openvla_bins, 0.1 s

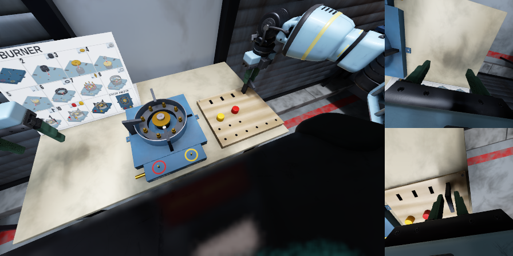R 257 -221 583, 0 53 85, 93 -31 20, 26. L -415 41 348, 0 53 85, -93 31 -19, 87. Base. Head -22 58. Camera 453, 0 -53 -85

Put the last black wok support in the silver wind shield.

128 129 129 128 128 128 60 128 128 128 128 128 128 201 128 128 128 128 128
